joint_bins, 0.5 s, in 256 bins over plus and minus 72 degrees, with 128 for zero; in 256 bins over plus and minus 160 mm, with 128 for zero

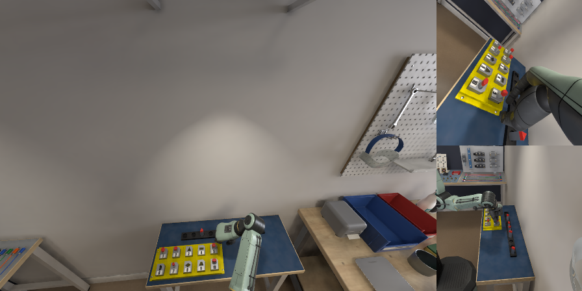R joints 26 8 101 41 -106 -94, 508 -70 80, 15 -2 -99, 22 97 2, 9, tips 20 36 148, 21 76 150, 8 52 82, -14 50 74. Torso joints 788. Base. Head -5 31. Camera 120 -8 921, 85 -7 -52, -8 -100 0

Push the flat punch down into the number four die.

133 153 94 124 137 143 20 128 128 128 128 128 128 128 128 130 128 127 131 128 128 128 128 128 128
